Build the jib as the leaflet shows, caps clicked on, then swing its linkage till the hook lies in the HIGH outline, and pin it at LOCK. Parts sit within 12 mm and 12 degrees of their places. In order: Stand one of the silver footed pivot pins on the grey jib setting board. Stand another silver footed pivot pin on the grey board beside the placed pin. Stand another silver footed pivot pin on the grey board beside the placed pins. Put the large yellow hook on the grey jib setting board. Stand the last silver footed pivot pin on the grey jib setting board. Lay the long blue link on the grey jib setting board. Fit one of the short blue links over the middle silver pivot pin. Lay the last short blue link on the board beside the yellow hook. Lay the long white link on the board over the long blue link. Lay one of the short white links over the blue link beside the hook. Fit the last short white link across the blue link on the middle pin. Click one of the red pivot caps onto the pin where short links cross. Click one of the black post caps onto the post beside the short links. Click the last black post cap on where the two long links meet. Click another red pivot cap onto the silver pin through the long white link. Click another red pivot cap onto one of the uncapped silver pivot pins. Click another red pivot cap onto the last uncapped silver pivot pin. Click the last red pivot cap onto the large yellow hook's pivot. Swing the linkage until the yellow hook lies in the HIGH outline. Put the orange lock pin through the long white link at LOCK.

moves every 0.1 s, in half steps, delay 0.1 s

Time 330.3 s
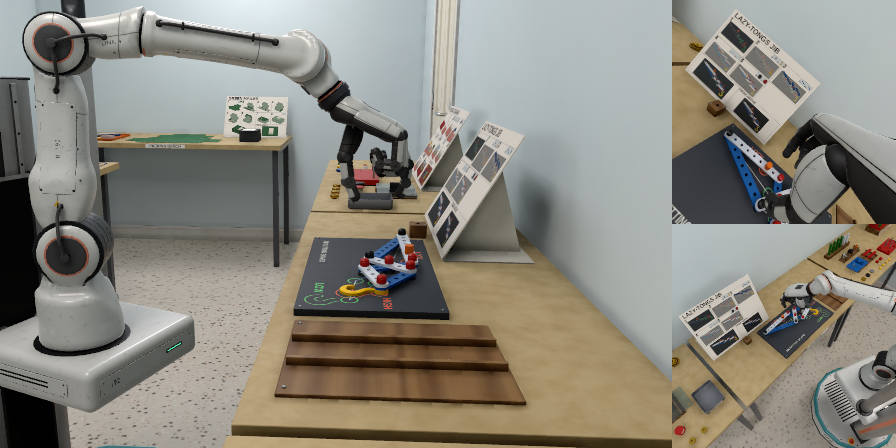C514 R522557545505600501599495512045t522521675i521612676m509562605r486557594l469556584e384490521

hold
hold
hold
hold
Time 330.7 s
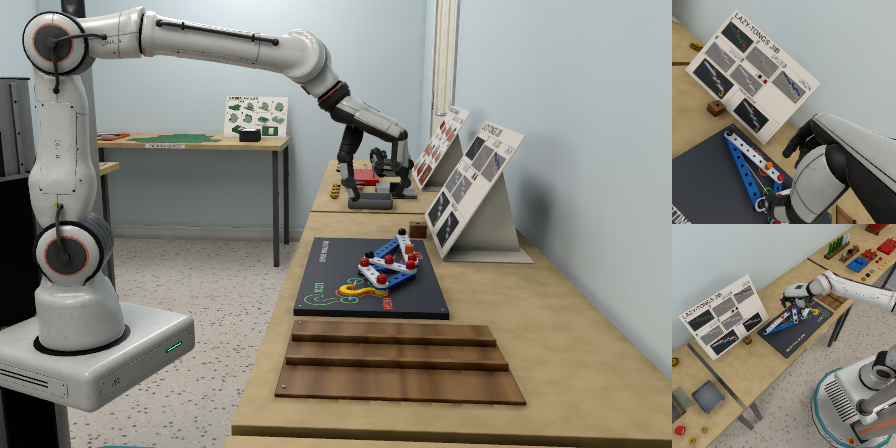C514 R522557545505600501599495512045t522521675i521612676m509562605r486557594l469556584e384490521

done
